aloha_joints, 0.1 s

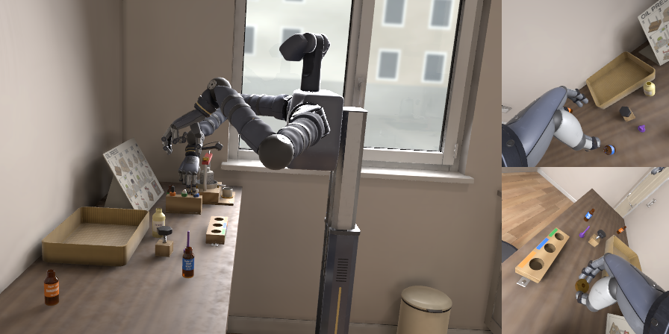R joints 89 43 -114 103 109 -34 -40, 471 -93 137, 0 0 -100, 9 100 0, 22, tips 15 28 124, 24 64 126, 6 64 124, -10 42 56, -22 42 51. L joints 67 69 -41 127 70 -94 49, 468 291 374, 0 0 -100, -100 0 0, 73, tips 15 -3 125, 24 -91 126, 7 -91 125, -10 -40 66, -22 -39 60. Torso joints 828. Base. Camera 298 1838 682, -3 -98 -22, -100 1 6
[1.161, 1.197, -0.721, 2.216, 1.214, -1.633, 0.857, 0.76, 0.015, -0.003, 0.125, 0.024, -0.091, 0.126, 0.007, -0.091, 0.125, -0.010, -0.040, 0.066, -0.022, -0.039, 0.060, 1.561, 0.754, -1.990, 1.800, 1.899, -0.598, -0.706, 0.22, 0.015, 0.028, 0.124, 0.024, 0.064, 0.126, 0.006, 0.064, 0.124, -0.010, 0.042, 0.056, -0.022, 0.042, 0.051, 0.828, 0.000, 0.000, 0.000]

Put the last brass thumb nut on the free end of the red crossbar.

[1.170, 1.200, -0.728, 2.215, 1.217, -1.630, 0.858, 0.77, 0.015, -0.002, 0.125, 0.024, -0.091, 0.126, 0.007, -0.091, 0.125, -0.010, -0.040, 0.066, -0.021, -0.039, 0.059, 1.612, 0.885, -1.952, 1.839, 1.998, -0.724, -0.847, 0.07, 0.017, 0.043, 0.120, 0.023, 0.055, 0.123, 0.006, 0.059, 0.122, -0.010, 0.043, 0.056, -0.021, 0.041, 0.051, 0.828, 0.000, 0.000, 0.000]
